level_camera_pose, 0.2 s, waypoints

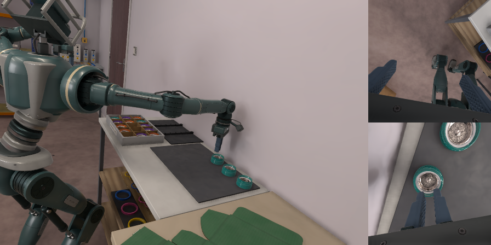R 226 425 1029, 0 100 0, -42 0 -91, 15. L -670 198 1382, 0 100 0, 90 0 -43, 110. Base. Camera 499, 4 30 95, 99 -15 0
R557606507500600500458500409015 L333550595500600500590500457110 B500500500

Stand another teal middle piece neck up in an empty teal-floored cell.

hold
